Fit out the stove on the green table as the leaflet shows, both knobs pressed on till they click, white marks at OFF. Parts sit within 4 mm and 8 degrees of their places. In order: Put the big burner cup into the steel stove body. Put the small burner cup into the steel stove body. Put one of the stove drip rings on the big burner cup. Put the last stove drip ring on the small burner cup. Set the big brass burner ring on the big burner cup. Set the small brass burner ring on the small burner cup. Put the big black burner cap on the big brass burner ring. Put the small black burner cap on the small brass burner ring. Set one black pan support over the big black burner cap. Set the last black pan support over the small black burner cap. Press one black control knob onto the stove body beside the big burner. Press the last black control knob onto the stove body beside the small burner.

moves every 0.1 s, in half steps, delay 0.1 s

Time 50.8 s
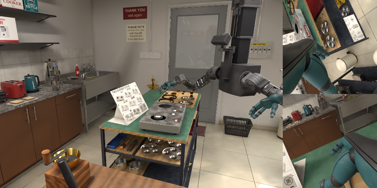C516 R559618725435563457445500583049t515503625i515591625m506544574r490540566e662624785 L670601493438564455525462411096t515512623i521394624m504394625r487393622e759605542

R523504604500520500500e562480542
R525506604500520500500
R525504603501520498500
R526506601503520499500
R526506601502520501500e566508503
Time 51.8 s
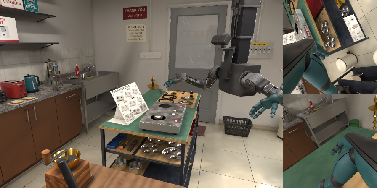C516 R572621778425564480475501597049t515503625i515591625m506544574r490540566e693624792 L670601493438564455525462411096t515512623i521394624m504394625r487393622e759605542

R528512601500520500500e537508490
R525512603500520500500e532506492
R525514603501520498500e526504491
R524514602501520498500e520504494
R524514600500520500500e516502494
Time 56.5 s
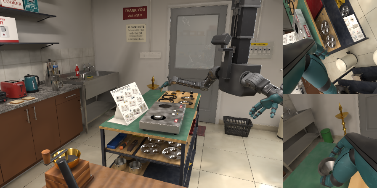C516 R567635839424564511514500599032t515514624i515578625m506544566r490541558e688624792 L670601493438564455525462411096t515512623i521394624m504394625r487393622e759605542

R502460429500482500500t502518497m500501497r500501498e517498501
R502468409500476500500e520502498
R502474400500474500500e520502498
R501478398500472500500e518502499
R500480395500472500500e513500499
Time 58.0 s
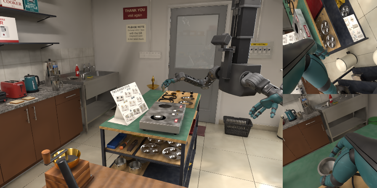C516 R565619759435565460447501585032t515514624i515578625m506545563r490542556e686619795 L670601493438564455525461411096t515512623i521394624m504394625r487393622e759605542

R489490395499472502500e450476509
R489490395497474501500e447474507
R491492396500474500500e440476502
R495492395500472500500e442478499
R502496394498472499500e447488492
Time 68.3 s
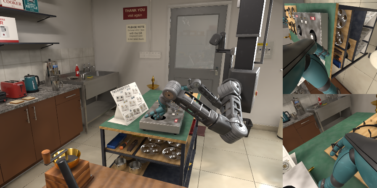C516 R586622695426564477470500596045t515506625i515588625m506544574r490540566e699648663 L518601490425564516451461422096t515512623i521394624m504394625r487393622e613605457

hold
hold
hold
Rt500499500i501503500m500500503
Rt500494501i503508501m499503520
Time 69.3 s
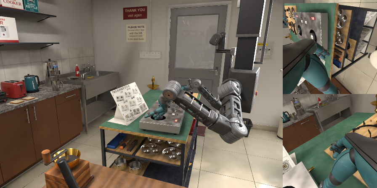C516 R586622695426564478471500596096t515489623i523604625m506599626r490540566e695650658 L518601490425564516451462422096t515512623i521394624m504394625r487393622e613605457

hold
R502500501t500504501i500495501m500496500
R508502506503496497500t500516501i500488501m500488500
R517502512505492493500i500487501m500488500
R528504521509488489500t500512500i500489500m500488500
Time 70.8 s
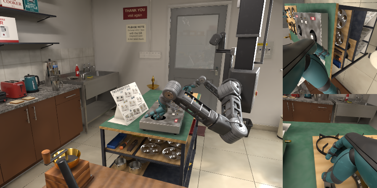C516 R614629712463590478432490573031t515524624i523569625m506570625r490540566e718640678 L518601490425564516451462422096t515512623i521394624m504394625r487393622e613605457

R552518536517476481500t500499500i500501500m500501500
R554520536517476481500m500502500r500500501
R553522534519476482500m500501500
R553522534519476482500
R552522531517476481500
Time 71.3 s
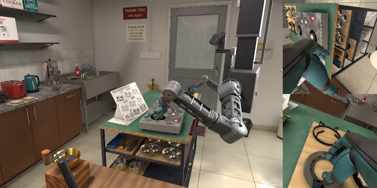C516 R630635723485598489415493552030t515524624i523569625m506569625r490540566e732631684 L518601490425564516451462422096t515512623i521394624m504394625r487393622e613605457

R548520530515478480500
R543520527513480484500
R532514521512484488500
R522512514508490492500
R512506507504496495500
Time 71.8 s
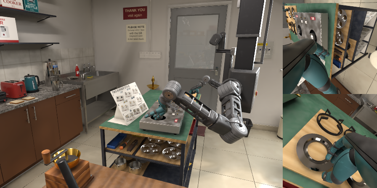C516 R641639729499600499407499538030t515524624i523569625m506569625r490540566e738626685 L518601490425564516451462422096t515512623i521394624m504394625r487393622e613605457

hold
hold
hold
R492510492
R484522482500498500500
R476536470
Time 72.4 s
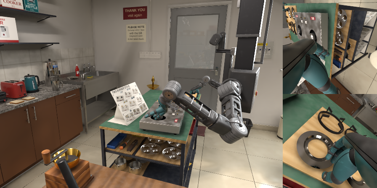C516 R640642728500600500407500537030t515524624i523569625m506569625r490540566e739626685 L518601490425564516451462422096t515512623i521394624m504394625r487393622e613605457

R473542467
R479542473
R486536483
R493530491
R498524495
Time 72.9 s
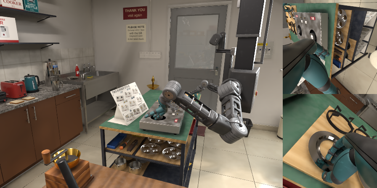C516 R635651722500600500407500536030t515524624i523569625m506569625r490540566e738629682 L518601490425564516451462422096t515512623i521394624m504394625r487393622e613605457

R498514499
R500506500
hold
hold
R514500493
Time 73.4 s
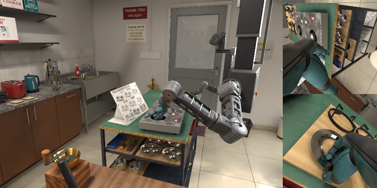C516 R635654722500600500407500536030t515524624i523569625m506569625r490540566e738630681 L518601490425564516451462422096t515512623i521394624m504394625r487393622e613605457

R527500488
R536500487501500503500
R533500488503500508500
R519502491505500513500
R508504497505500518500
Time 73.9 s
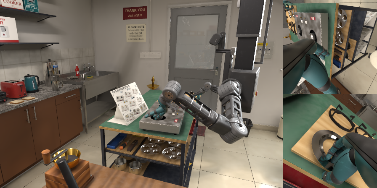C516 R642654719496600501407496536030t515524624i523570625m506569625r490540566e744631676 L518601490425564516451462422096t515512623i521394624m504394625r487393622e613605457

R503504499507500518500
R503504499509500519500
R503502499508500521500e513520451
R503504499506500520500
R500504500506500516500
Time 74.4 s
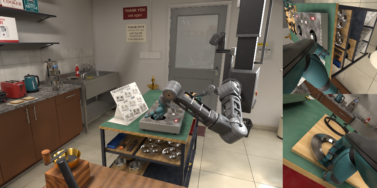C516 R642655719477597509410475535030t515524624i523570625m506569625r490540566e750636662 L518601490425564516451462422096t515512623i521394624m504394625r487393622e613605457

R500502500505500513500
hold
hold
R500500500
Rt500504500i500496500m500495500
hold
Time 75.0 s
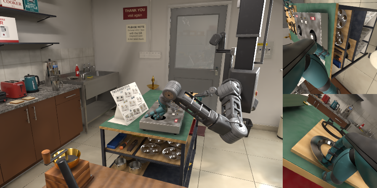C516 R642655719471595511411469535030t515524624i523570625m506569625r490540566e751637658 L518601490425564516451462422096t515512623i521394624m504394625r487393622e613605457

Ri500496500m500495500
Rt500503500i500496500m500501500
Rt500503500i500496500
Ri500496500m500502500
Rt500503500i500501500
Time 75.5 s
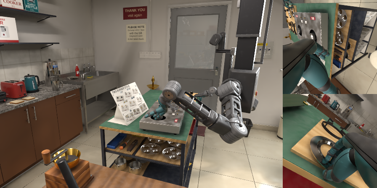C516 R642655719471595511411469535021t515529624i524564625m506567625r490540566e751637658 L518601490425564516451462422096t515512623i521394624m504394625r487393622e613605457

Rt500503499i500498499m500497499
Rt501514496i499492498m500492497r500500497
Rt502523492i498487496m499488496
Rt502525490i498485495m499489495r500500497
Rt503525490i498485495m499489496r500500497
Rr500500497
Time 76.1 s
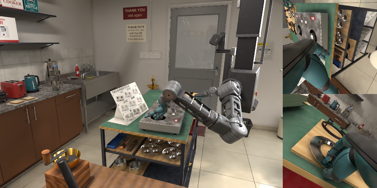C516 R642655719471595511411469535015t515532624i524562625m506563624r490540563e751637658 L518601490425564516451462422096t515512623i521394624m504394625r487393622e613605457

Rr500500497
Rm500490496r500500497
R500500500502500501500
R503498499502500505500r500501497
R503496499503500508500
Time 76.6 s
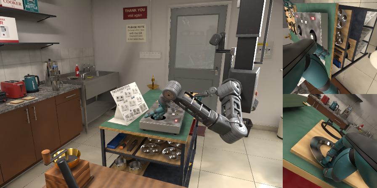C516 R642654719469594512412466534014t515533623i524562625m506562624r490541558e751637657 L518601490425564516451462422096t515512623i521394624m504394625r487393622e613605457

R503494499503500508500
R503492499504500511500r500501499
R503490499505500513500
R503490499504500515500
R503486497506500516500
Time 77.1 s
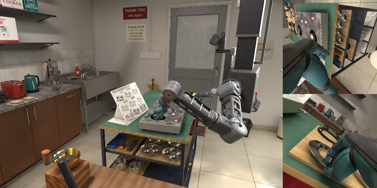C516 R642652719460590516416457533011t516536622i524562625m506562624r490542556e752637653 L518601490425564516451462422096t515512623i521394624m504394625r487393622e613605457

R503478499506500516500t502520493i497486495r500501499
R503466499506500516500
R499452497507500518500i498486494m500490496
R487436494507498518500t501512495i499487495m500491497
R463436484504492515500t500512495
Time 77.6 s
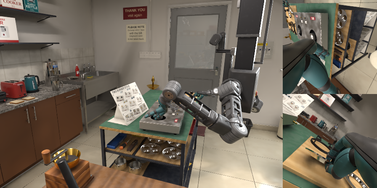C516 R642643719446581521424442530000t516544621i523557624m506558623r490543555e755637648 L518601490425564516451462422096t515512623i521394624m504394625r487393622e613605457

R431448472503488508500t500513494m499491496
R411460464502484505500t500515494m499490496
R407466458500484504500e439522545
R414470447500482504500e438520537
R418472438500482504500
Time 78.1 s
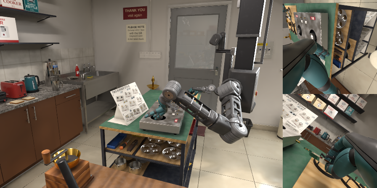C516 R622630710438577515425436519000t516543621i524555624m506557624r490543555e745641658 L518601490425564516451461422096t515512623i521394624m504394625r487393622e613605457

R424476428500482504500
R429480422500482504500
R436484416500482504500
R439486415499482506500e448520495
R440486413499482506500
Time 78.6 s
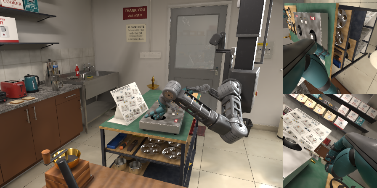C516 R602625690434575505425434506000t516543621i524555624m507557624r490543555e730645663 L518601490425564516451461422096t515512623i521394624m504394625r487393622e613605457

R440486411500482504500
R442486412500482504500
R445488411500482504500t500514494i497488495m499490494
R448488408500480504500e444512484
R452488405498480506500
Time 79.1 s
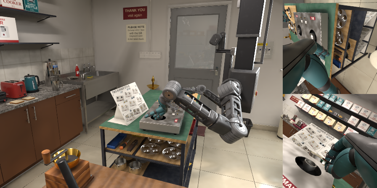C516 R587622666431572495428431494000t516543621i524555624m506557624r490543555e715649661 L518601490425564516451461422096t515512623i521394624m504394625r487393622e613605457

R455490402498480506500
R460490402499480506500
R461492403499478506500
R462494401498478506500
R460496402498478506500e450498496
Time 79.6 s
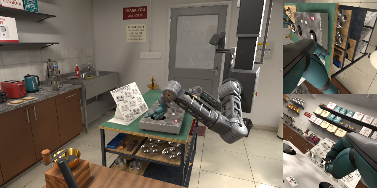C516 R574619636430569479434427480000t516543621i523555624m506556624r490543555e699651656 L518601490425564516451461422096t515512623i521394624m504394625r487393622e613605457

R457498403498478504500e447492507
R454502406498478504500e443484521
R448506408498480506500e441476527
R448510414498482506500e437470534
R450512424497482503500t499514494m499490494e435464539
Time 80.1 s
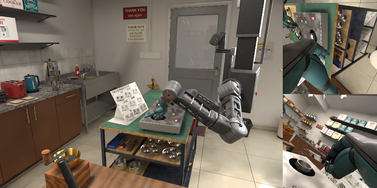C516 R562620613433566467441425470000t516543621i523555624m506556624r490543555e687648659 L518601490425564516451461422096t515512623i521394624m504394625r487393622e613605457

R458512441497486503500e444466533
R469510461498490504500e461476516
R482506477499494502500
R491502490
hold
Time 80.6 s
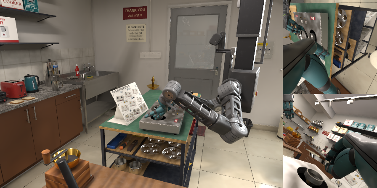C516 R554622601435565460445424465000t516543621i523555624m506556623r490543555e674642665 L518601490425564516451461422096t515512623i521394624m504394625r487393622e613605457

hold
hold
hold
R491510496
R482520490t499513495m499489494
R479528489497498501500
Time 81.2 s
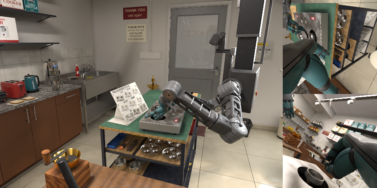C516 R552624600435565460445424465000t516543622i523555624m506556623r490543555e673641664 L518601490425564516451462422096t515512623i521394624m504394625r487393622e613605457

R481532489
R489532495
R494528498
R498526499
R500526500
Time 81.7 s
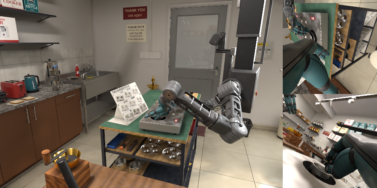C516 R549632598435564458446423466000t515542622i523555624m505556623r490543555e672640665 L518601490425564516451462422096t515512623i521394624m504394625r487393622e613605457

R500524500
R500522500
R500512500
hold
hold
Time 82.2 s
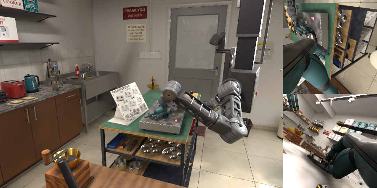C516 R549636598435564458446423466000t515542622i523555624m505556623r490543555e672640666 L518601490425564516451462422096t515512623i521394624m504394625r487393622e613605457

hold
R500496500t499507498i499494498m500494497
R500492500t501500500i500499500m500499500
R500490500t500498500i500502500m500502500
R500490500t500496500i500504500m500504500
R502492501t499493501i500506500m500507500r500499503
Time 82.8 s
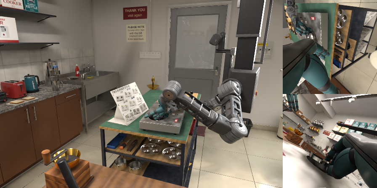C516 R549635598435564458446423466002t516540622i523556625m505557624r490543555e672640665 L518601490425564516451462422096t515512623i521394624m504394625r487393622e613605457

R505492504t500490502i500508501m501507501r500498506
R515494511t500489502i500505501m501504501r500498508
R524496515t500490501m501502501r500498506
R529492519i500501500r500499504
R530480517t500496500r500500503
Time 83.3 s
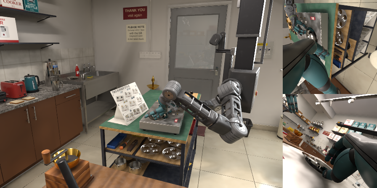C516 R552633600435564458446423466023t515527624i523564625m506565625r490541563e675641667 L518601490425564516451462422096t515512623i521394624m504394625r487393622e613605457

R525460517t500501500r500500502
R523444517t500504500
R519446512
R513460510
R507478505
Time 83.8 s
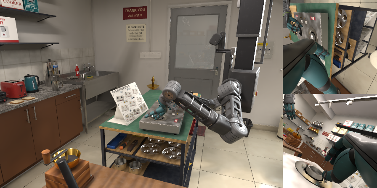C516 R559623604435564458446423466023t515527624i523565625m506565625r490540566e679641669 L518601490425564516451462422096t515512623i521394624m504394625r487393622e613605457

hold
hold
hold
R509498515501504498500t500496500i500504500m500504500
R519498532502508494500
R532498553504512491500e539512501
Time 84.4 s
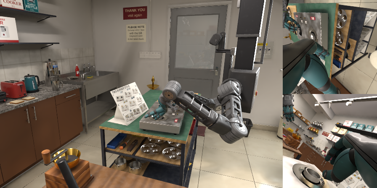C516 R561620607435565460445424467026t515526624i523567625m506567625r490540566e682642670 L518601490425564516451461422096t515512623i521394624m504394625r487393622e613605457

R540496569505516489500e549510508
R546496581505520489500
R548496590506520487500
R548498595505520485500
R548498595505522485500
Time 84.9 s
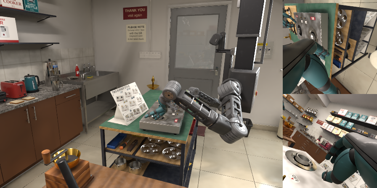C516 R571619625436572471434430473030t515524624i523569625m506569625r490540566e693643673 L518601490425564516451462422096t515512623i521394624m504394625r487393622e613605457

R546500594504522486500
R544502595504522486500
R543504597505522485500
R543506597505520485500
R540508598502520486500e550476526
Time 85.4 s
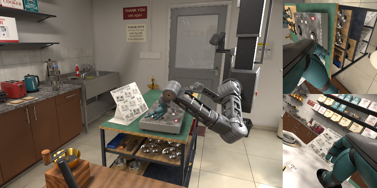C516 R584620651442581486421441485030t515524624i523569625m506569625r490540566e708638682 L518601490425564516451462422096t515512623i521394624m504394625r487393622e613605457

R540508598502522486500
R541508596502522486500
R544508595502522486500
R548510595500522485500
R551510594500522485500
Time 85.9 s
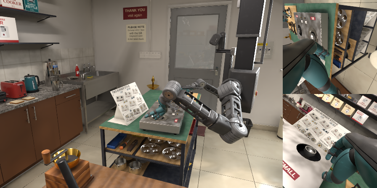C516 R597623680453588498412453502030t515524624i523569625m506569625r490540566e724628689 L518601490425564516451462422096t515512623i521394624m504394625r487393622e613605457

R554510593500520485500
R554510591500520485500e546468509
R558512588498522484500e542472503
R559512586498522484500e540472502
R561512585497522486500
